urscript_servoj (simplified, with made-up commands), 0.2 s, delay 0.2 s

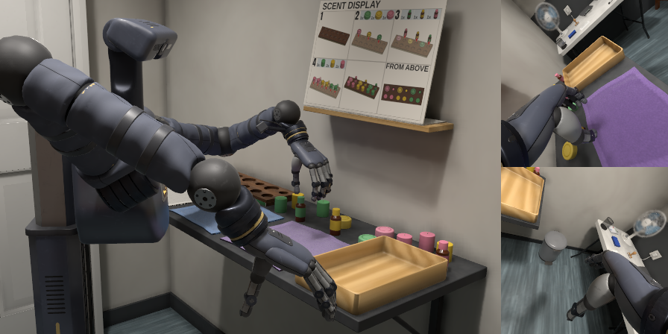R joints 30 139 -55 122 -38 24 153, 333 -511 946, 1 1 -100, 100 0 1, 96, tips 15 -12 123, 21 106 124, 4 106 125, -13 107 122, -28 104 102. L joints 70 49 -54 115 85 -77 2, 487 129 933, 0 0 -100, -52 85 0, 57, tips 15 -11 124, 21 -83 125, 4 -83 125, -12 -83 122, -27 -86 109. Torso joints 571. Base. Camera 206 -1251 1342, 9 97 -24, 100 -9 1
right: servoj([0.5162, 2.4304, -0.9564, 2.1235, -0.6714, 0.4263, 2.6714])
right: rq_move(0)
right: set_thumb([0.015, -0.012, 0.123])
right: set_index([0.021, 0.106, 0.124])
right: set_middle([0.004, 0.106, 0.125])
right: set_ring([-0.013, 0.107, 0.122])
right: set_little([-0.028, 0.104, 0.102])
left: servoj([1.2191, 0.8570, -0.9412, 2.0015, 1.4803, -1.3421, 0.0309])
left: rq_move(103)
left: set_thumb([0.015, -0.011, 0.124])
left: set_index([0.021, -0.083, 0.125])
left: set_middle([0.004, -0.083, 0.125])
left: set_ring([-0.012, -0.083, 0.122])
left: set_little([-0.027, -0.086, 0.109])
set_torso([0.571])
set_base([0.000, 0.000, 0.0000])

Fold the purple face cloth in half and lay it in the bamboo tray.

right: servoj([0.5466, 2.3851, -0.9706, 2.1238, -0.5416, 0.3765, 2.5827])
left: servoj([1.2164, 0.8577, -0.9424, 2.0032, 1.4776, -1.3396, 0.0314])
left: set_thumb([0.015, -0.010, 0.124])
left: set_index([0.021, -0.082, 0.125])
set_torso([0.572])
set_base([0.000, 0.000, 0.0002])
